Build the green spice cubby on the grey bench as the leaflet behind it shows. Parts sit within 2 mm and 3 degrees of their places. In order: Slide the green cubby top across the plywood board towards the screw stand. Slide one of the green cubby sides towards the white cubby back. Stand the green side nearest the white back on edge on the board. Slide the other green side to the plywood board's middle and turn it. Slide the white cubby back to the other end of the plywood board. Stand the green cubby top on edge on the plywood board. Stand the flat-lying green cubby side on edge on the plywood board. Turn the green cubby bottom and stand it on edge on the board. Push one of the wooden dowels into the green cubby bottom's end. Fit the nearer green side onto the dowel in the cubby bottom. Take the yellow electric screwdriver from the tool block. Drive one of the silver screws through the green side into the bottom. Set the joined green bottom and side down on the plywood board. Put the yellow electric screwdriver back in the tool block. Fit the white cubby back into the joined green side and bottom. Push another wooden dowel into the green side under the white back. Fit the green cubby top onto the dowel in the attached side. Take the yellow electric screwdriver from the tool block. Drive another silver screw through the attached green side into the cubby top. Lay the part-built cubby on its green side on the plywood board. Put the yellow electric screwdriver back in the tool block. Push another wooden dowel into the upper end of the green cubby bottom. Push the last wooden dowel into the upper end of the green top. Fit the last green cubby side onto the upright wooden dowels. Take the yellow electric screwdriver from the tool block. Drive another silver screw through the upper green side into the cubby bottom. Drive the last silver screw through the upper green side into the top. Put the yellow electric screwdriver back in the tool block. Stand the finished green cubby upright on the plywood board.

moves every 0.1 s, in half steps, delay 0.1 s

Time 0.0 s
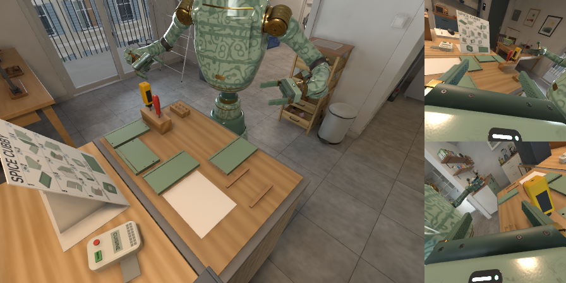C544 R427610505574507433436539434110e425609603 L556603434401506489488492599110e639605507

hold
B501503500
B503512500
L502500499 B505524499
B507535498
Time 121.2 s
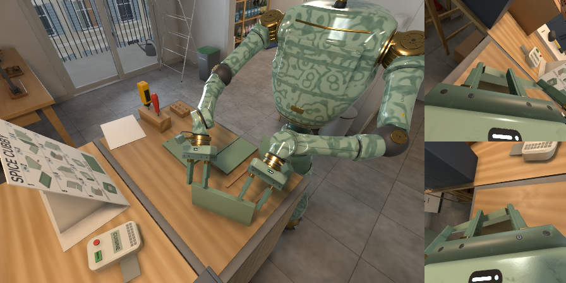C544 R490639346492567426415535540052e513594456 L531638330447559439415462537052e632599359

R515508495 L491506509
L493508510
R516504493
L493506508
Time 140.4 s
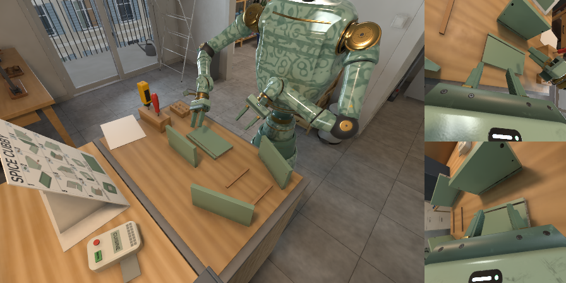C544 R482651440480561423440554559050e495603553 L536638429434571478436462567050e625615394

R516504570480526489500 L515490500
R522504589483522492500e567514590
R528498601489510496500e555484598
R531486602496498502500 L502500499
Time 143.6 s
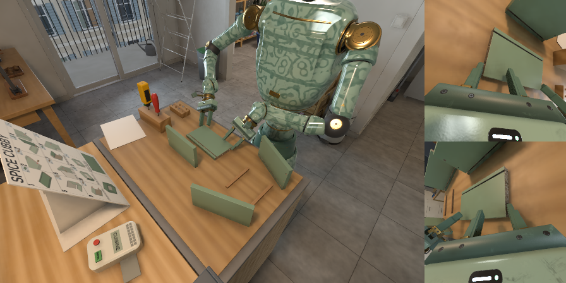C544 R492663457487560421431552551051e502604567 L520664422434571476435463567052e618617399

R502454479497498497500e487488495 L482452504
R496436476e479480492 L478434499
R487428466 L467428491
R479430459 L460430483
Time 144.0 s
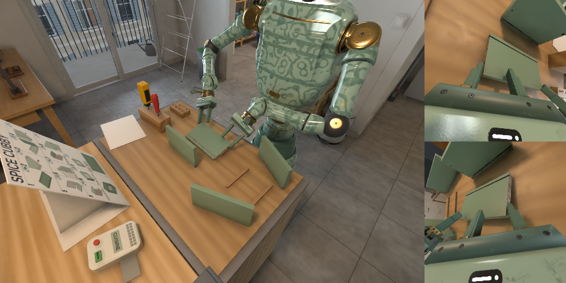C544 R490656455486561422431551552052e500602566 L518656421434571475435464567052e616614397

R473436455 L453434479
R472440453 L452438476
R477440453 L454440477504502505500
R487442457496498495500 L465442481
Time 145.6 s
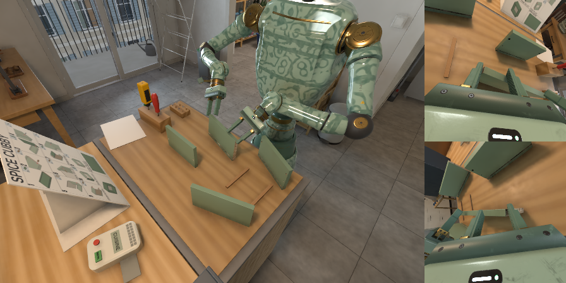C544 R502638445484568428442552562052e495602554 L524638406425558470444467576052e627607386

hold
hold
hold
R508502488 L492508517
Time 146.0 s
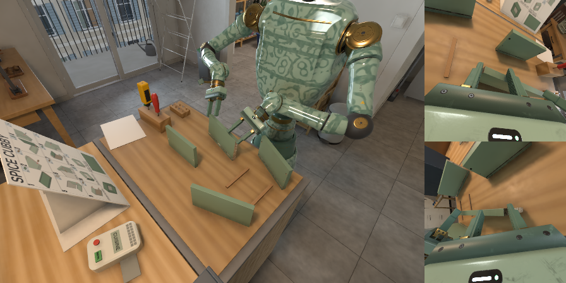C544 R502640445484568428442552562052e495603555 L524639407424558470444467576052e627607386

R503502488 L491508513
R500502489 L491508509
R496502495 L493506503
R493496503 L499500498
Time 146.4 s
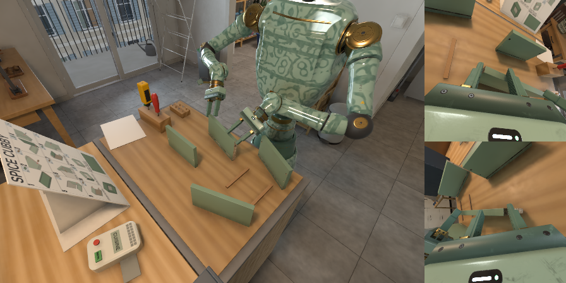C544 R501640445485568428442553562051e495603554 L523639406424558470445467576051e627607386

R492486512 L506488493
R490462518 L511464486
R490444518 L514440483503498501500
R492442512 L519426483509488505500
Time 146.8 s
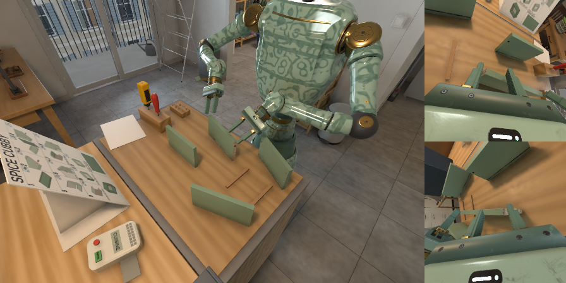C544 R499635447486567427442555561050e493599557 L524634404423558473446464576050e629605384

R494452507 L523424483516478506500
R497470503 L530432484523464507500
L536442482528454509500
L537456481531448510500e489518514
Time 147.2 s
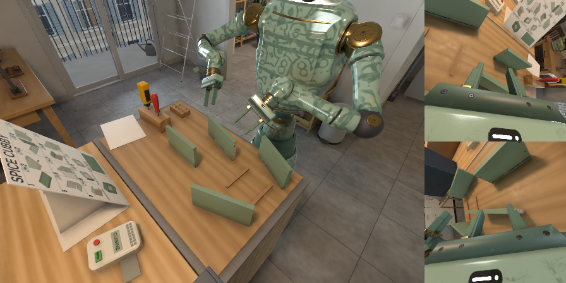C544 R498627448486567427442555561050e491594559 L530619400427559466434452559050e630602382

L536468482530444508500e479522521
Re504506500 L534476483528442505500e468532532
L531484486526446504500e465532533
L518492492516466502500e475498503
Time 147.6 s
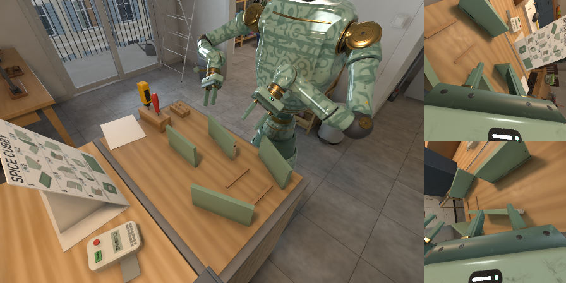C544 R498627448486567427442555561050e491594559 L537613396440564453422440518050e627606386

Le488458468
Le494432452
Le495426454
L502500499500500500500e495426459
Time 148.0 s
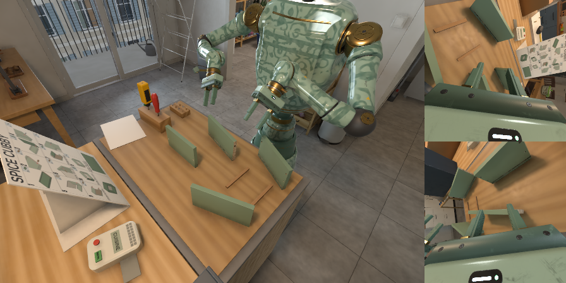C544 R498627448486567427442555560050e491594559 L539612396444566450421439507050e623600382

Le493424464
L500498500e488422468
Le487420475
L501498502500500500494e485424481
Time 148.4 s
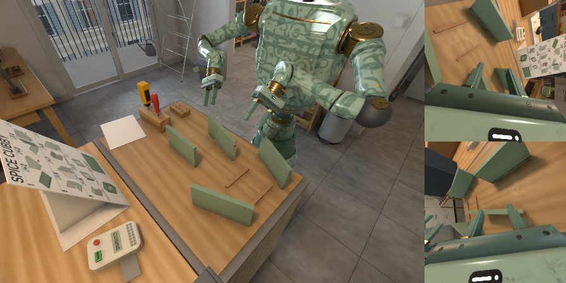C544 R498627448486567427442555560050e491594559 L539612396444566450421439507050e622584374

L511498495507482501500e481446491
L522500490518460501500e477468497
L527502488524446500500e469478505
L528506490524444500500e470468502
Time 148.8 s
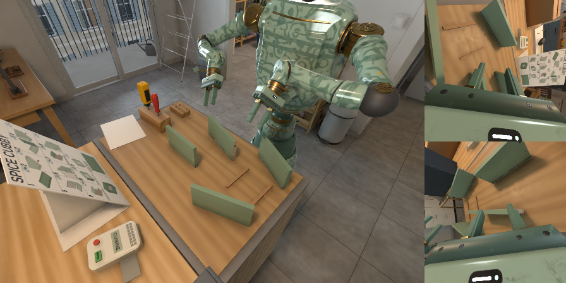C544 R498627448486567427442555560050e491594559 L542613394453570446422439488044e618573372

L529508491522442501500e469466505
L529510491522440499500
L528514494522440499500
L526516495520440500500
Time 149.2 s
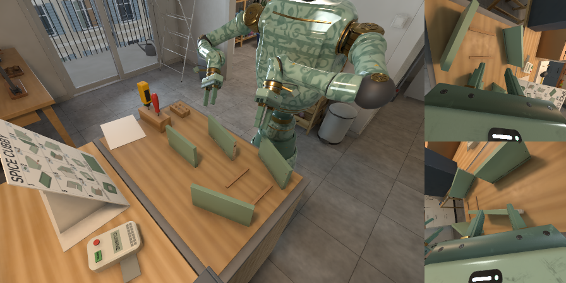C544 R498627448486567427442555560050e491594559 L548615392478580444436444447044e612567372

L525518497519440498500
L526520499519440498500
L524520500517440499500
L522520501517440499500
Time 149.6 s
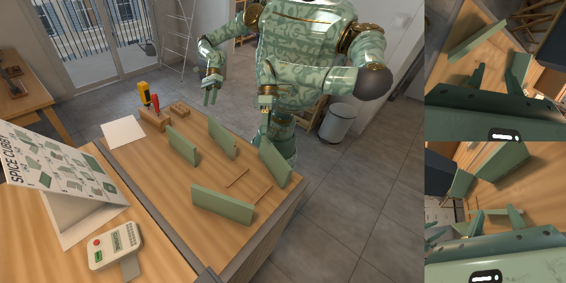C544 R498627448486567427442555561050e491594559 L553619392502587451466454418044e608561374

L521520504517440499500e495496502
L521520504516440502500
L521520502516440502500
L519520503513440501500
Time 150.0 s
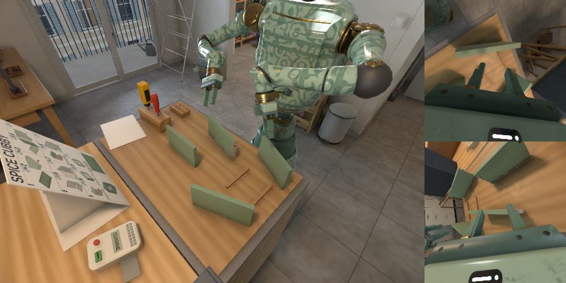C544 R498627448486567427442555560050e491594559 L557623392521592467506465406044e607559374

L517520503513440501500
L515520504514440502500
L513518505514438502500e525518491
L513516505512438503500e525524491
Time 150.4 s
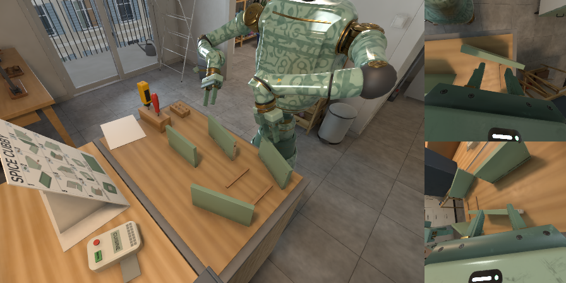C544 R498627448486567427442555560050e491594559 L560628393530595489547475415044e609559373

L512516501512440503500
L509514500513440505500
L507512501511440506500
L506512499509440505500
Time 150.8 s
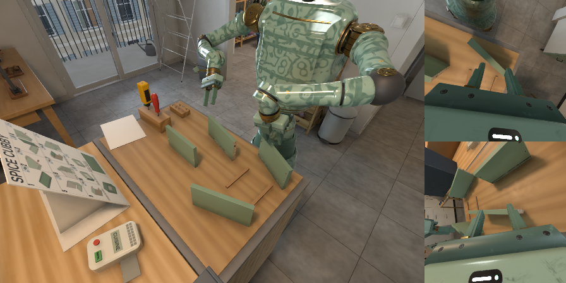C544 R498627448486567427442555560050e491594559 L562631393528595511580483443044e615563371

L507510497510440507500
L506508493512440508500
L505508491510440508500
L504506489510440508500
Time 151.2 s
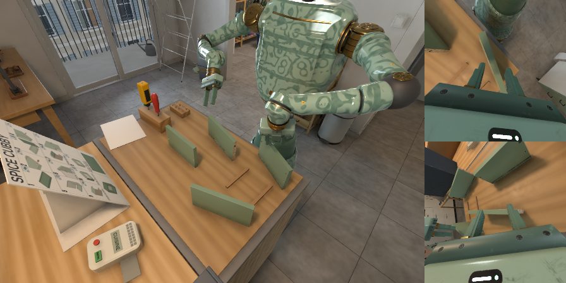C544 R498627448486567427442555560050e491594559 L563633392515595529598490482044e624564369

L503502488509440509500
L504500485509440509500
L505500482508442512500
L506498480508446512500
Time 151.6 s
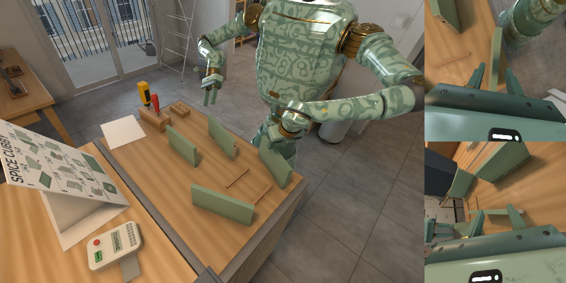C544 R498627448486567427442555560050e491594559 L564634389494593537597496526044e636566368

L506498484506458508500
L502498490502474505500
L500498496501488502500
hold
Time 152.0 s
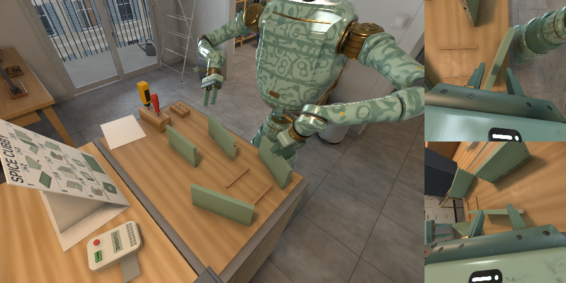C544 R498627448486567427442555560050e491594559 L565633386479591536586500550044e646566368

hold
hold
B502495500
B506484501
L496498502500500500500 B512470501
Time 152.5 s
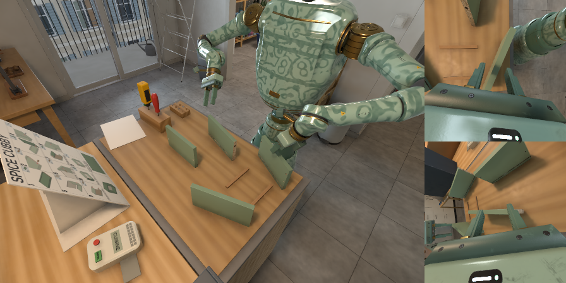C544 R498626448486567427442555561050e490594559 L564633386479591536586500551044e646566369

B517458502
B521450502
B523446503
B522447502
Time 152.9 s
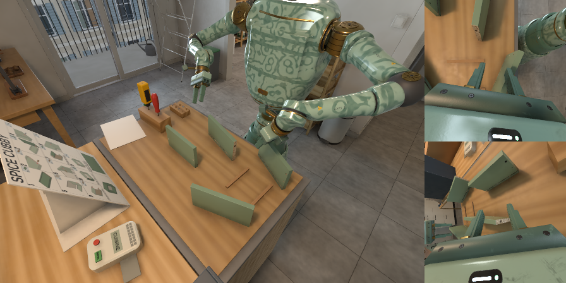C544 R482627455487567427442555560050e474594566 L549633393478591536586500551044e631566376

B520451502
R503498501 B516460502
B511472501
B505486500
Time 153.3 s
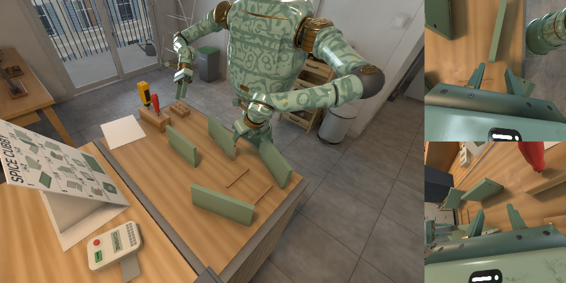C544 R461627464487567426442555560050e453594574 L528633402478591536586500552044e611566385

hold
hold
hold
hold
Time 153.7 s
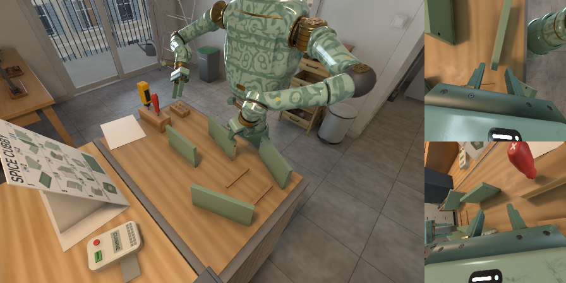C544 R459626465487567426441555560050e450594576 L526633403478591536586500552044e608566387

hold
hold
hold
R500506509502496504472
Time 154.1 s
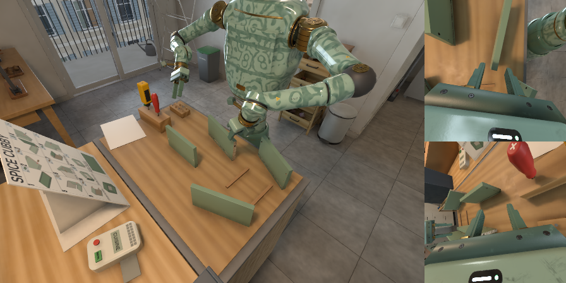C544 R459627465487567426442555560050e450594576 L526633403478591536586500552044e608566387

R496516521501490508500
R497528537503484516500
R498540549505478522500
R504552553507474525500
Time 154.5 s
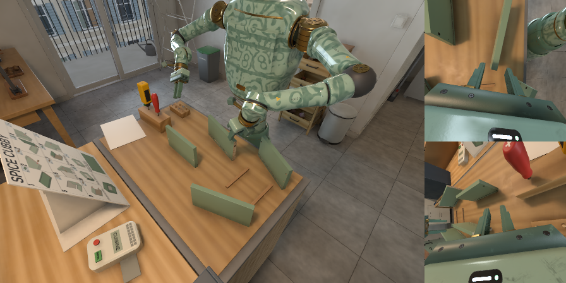C544 R458630469488567427434550556022e451592580 L526633403478591536586500552044e608566387

R509558549505472526500
R515556544505472526500
R520554544507472525500
R522548545507472525500
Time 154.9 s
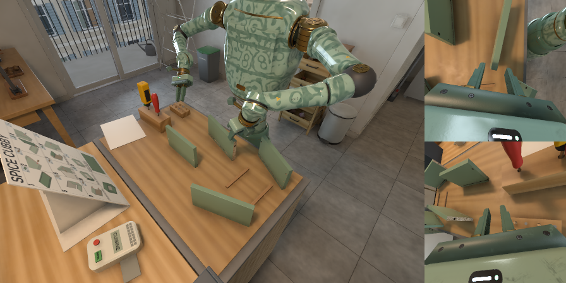C544 R460641479490568427416534543022e453588589 L526633403478591536586500552044e608566387

R524540548505470526500
R524526553505472526500
R523514556507472525500
R519504553505474522500
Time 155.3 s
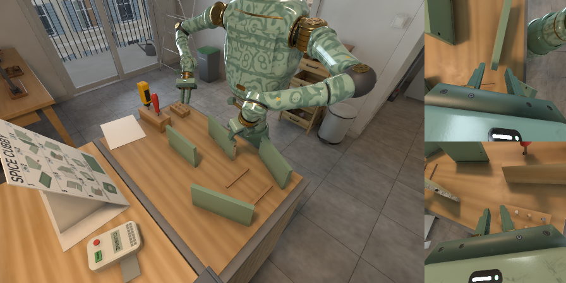C544 R465650490492569428404515525022e456585594 L526633403478591536586500552044e608566387

R514496546506480517500
R508494532503488512500
R505496515
R502498504501498502500
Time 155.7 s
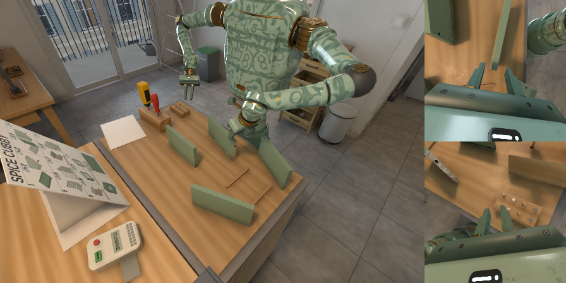C544 R468650499493571430401501511022e456577599 L526633403478591536586500552044e608566387

hold
hold
hold
R498506495 L498510505
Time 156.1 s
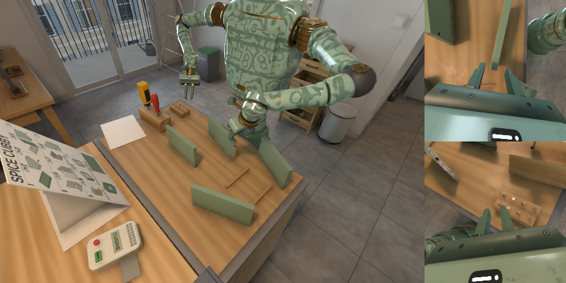C544 R468650499493571430400500510022e456577600 L526633403478591536586500552044e608566387

R495512485 L495526509
R491520469499500498500 L491548515
R487526462 L488564521
R488530464 L487570525503500501500
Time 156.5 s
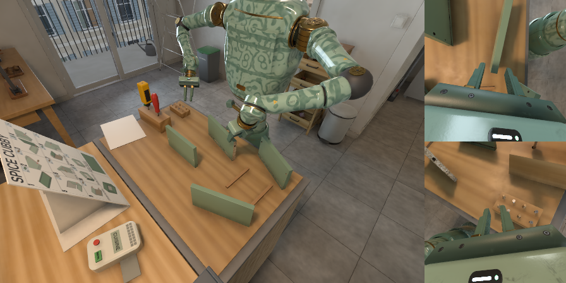C544 R467652496493571430400500510022e456581597 L525639405478591536586500552044e606569387

R490530474 L487566524
R495526485 L489554520
R499518494 L492540517
R500510500 L494524511
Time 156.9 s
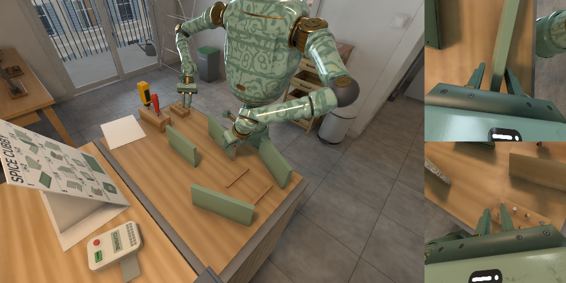C544 R465658490494571430400501510022e456588592 L522652410478590538586499552044e601576388

R501504502 L496514506
L499506503
hold
hold
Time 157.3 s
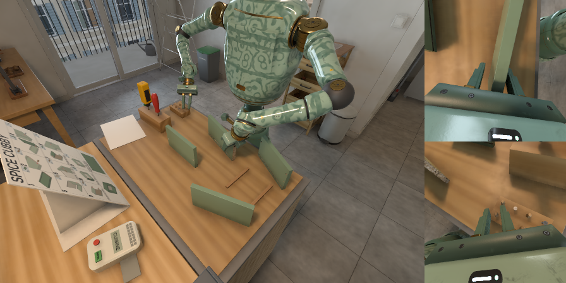C544 R465660490493571430401501510022e456589592 L521656411478590537585500552044e600578389

R500500500502500499478 L500498500500500500460
L500498500500500500460
L500498500500500500467
hold
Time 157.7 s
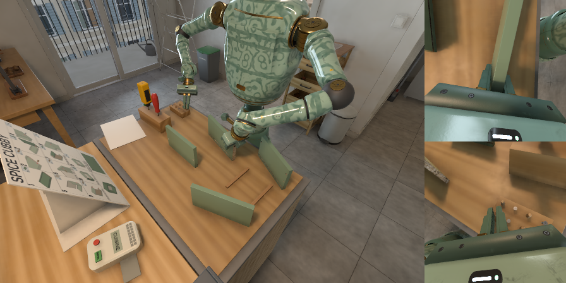C544 R465660490494571430401501510007e456589592 L521656411478590537585500552016e599578389

hold
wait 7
R501494502 L500492500
R501488502 L502482499
R500474500 L503470492504502498500
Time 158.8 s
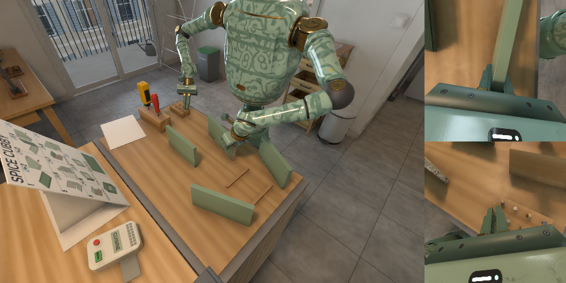C544 R465660490494571430401501510006e456589592 L521656411478590537585499552016e600578389

R501464497499502498500 L508464479508504494500
R505458491502506490500 L514466459516504486500
R510458482507510481500 L520474443524506480500
R520466471513520470500 L521480436525508478500
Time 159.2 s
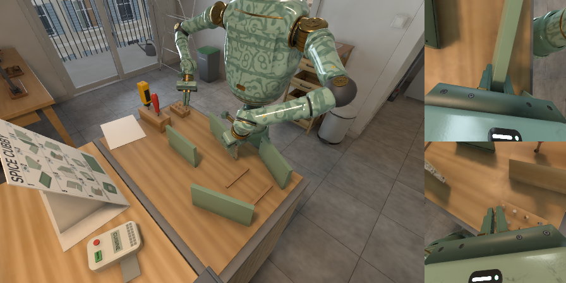C544 R465653489494572431401504512006e454585592 L523650407484589542586492550016e599575388

R530476460518528461500 L521484440523508479500
R538480452520534458500 L515486456516506486500
R541482451520538456500 L508490474510502493500
R546480451518542457500 L504494489505500496500
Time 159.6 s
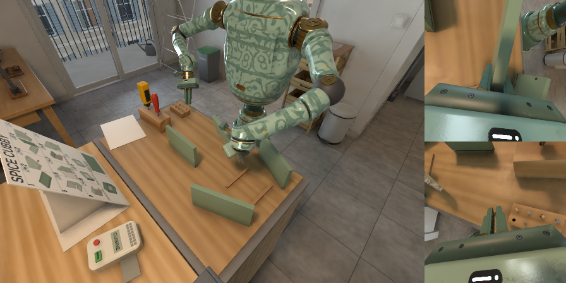C544 R470647481502580440409526532006e451590583 L526646395499582557587473542016e590575388

R548478452515544460500
R550476451514548463500 L501498502
R552476450512550464500
R551474448507552466500 L503498501503500501500
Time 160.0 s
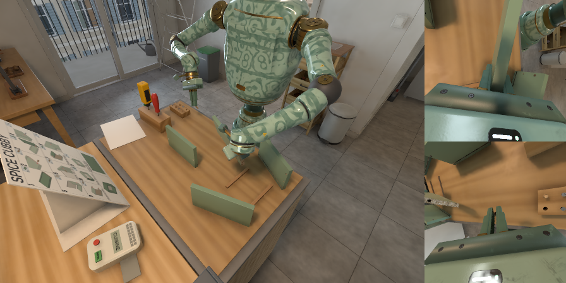C544 R480643471508585448435544562006e450598566 L527646393500582558586470541016e589575388

R551474448504554465500
R550474451500554467500 L500498500
R550474451498554470500
R547474453491556471500e541544444
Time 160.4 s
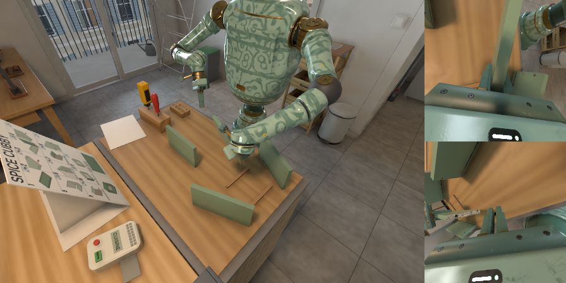C544 R491638460510585448475553581006e453605551 L527646393500581558586470541016e589575388

R542474452490556472500e547546453
R538474457485554472500
R534474458481552473500
R528476461475552474500
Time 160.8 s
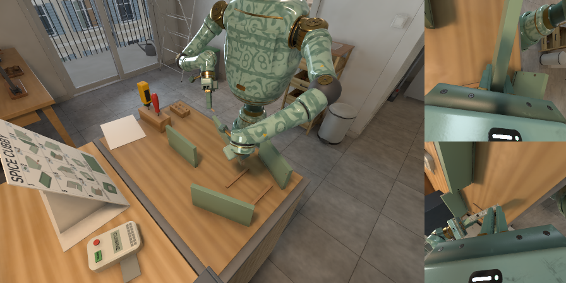C544 R500633450504579439519559579006e462614540 L527646393500581558586470541016e588575388

R520478462472550473500
R515480469471544476500
R509482476476536480500
R504488485482522489500
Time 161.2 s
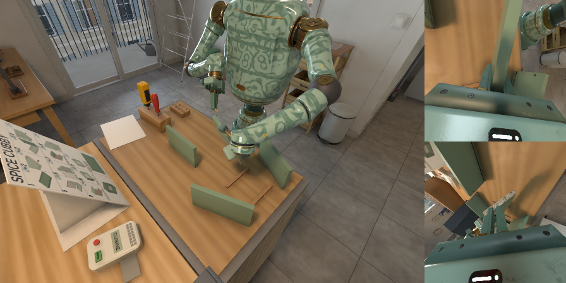C544 R504628442494567426556564554006e474623538 L527646393500581558586470541016e588575389

R501494493490512493500
hold
R500498500497502499500
hold
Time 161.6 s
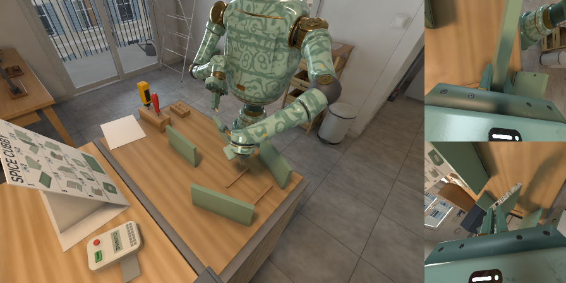C544 R505627440489561422565564541006e479626538 L527646393500581558586470541016e588575389

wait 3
L501498502
hold
hold
R498504501 L499498503
R497508499
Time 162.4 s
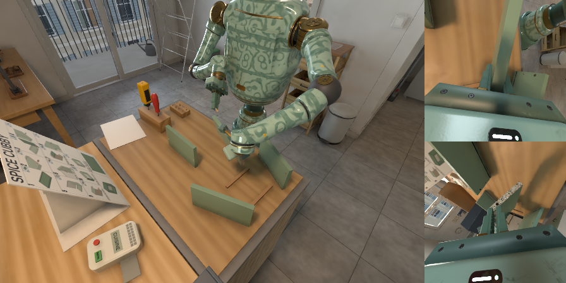C544 R505627439489561421565564541006e479626538 L527646393500581558586470541016e588575389

R491514495502498499500
R488520492
R485524491
R486524493
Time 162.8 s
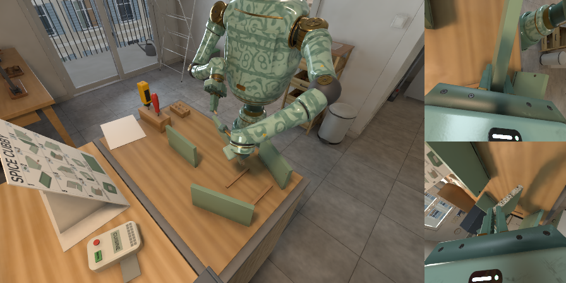C544 R503630438490561422565563542006e477625539 L527646393500581558586470541016e588575389

R490518493
R496512491
R500506491
R503502492
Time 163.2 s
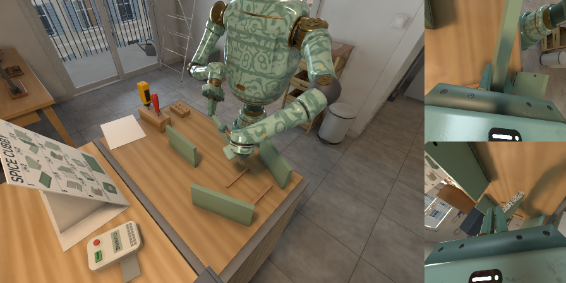C544 R501634436490561422565564542006e476625540 L527646393500581558586470541016e588575389

R506500493
R507500492
R507500490
R508500490
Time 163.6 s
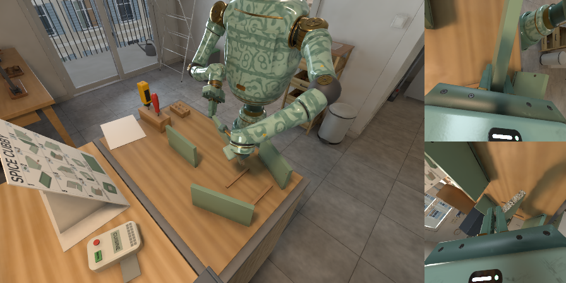C544 R502635435490561422565564541006e477625538 L527646393500581558586470541016e588575389

R508500490
R508500490
R507500490
R507500492
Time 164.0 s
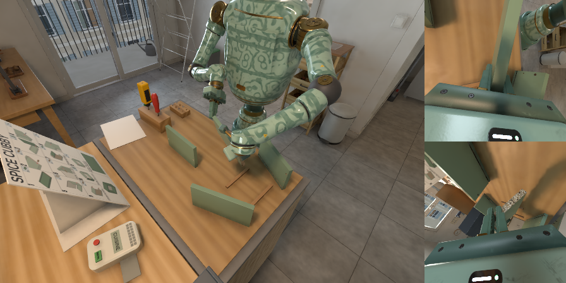C544 R502635433490562422565564541006e478625536 L527646393500581558586470541016e589575389

hold
hold
R505500496
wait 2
R506500493
R507500490
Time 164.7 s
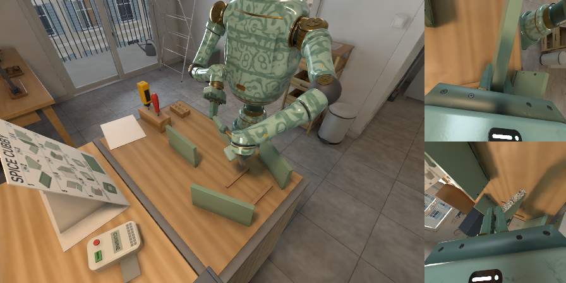C544 R503635432489562422565564541006e479625536 L527646392500581558586470541016e589575388

R508500490
R507500492500498500510
R505500498500498500509
R502500504
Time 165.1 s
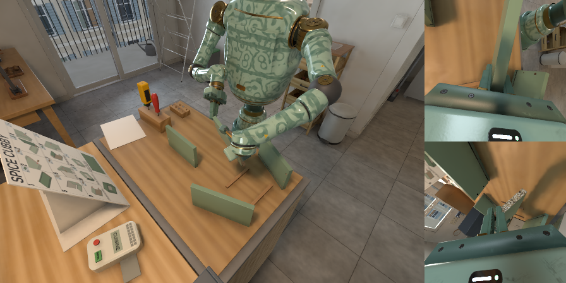C544 R503635432490562422565564542017e479625535 L527646393500581559586470541016e589575388

R493498514
R490496518
R489498520
R491498519
